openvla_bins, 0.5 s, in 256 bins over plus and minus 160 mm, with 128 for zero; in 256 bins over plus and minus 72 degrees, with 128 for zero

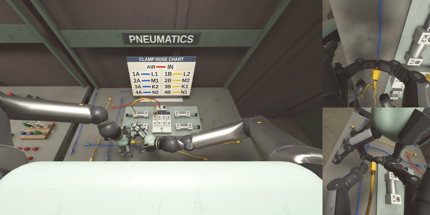R -153 201 631, -88 9 46, -8 -100 4, 30, tips 0 -25 145, 23 101 131, 0 22 147, -23 103 129. L -196 219 670, 16 53 83, 1 -84 54, 0, tips 0 10 128, 23 -77 145, 0 -6 130, -23 -78 145. Base. Head 0 57. Camera 818, 0 -54 -84

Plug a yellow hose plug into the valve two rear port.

121 136 147 142 127 129 61 128 128 128 128 128 128 128 128 128 128 128 128 128 128 128 128 128 128 0 128 128 128 128 128 128 128 128 128 128 128 128 128 128 128 128 128
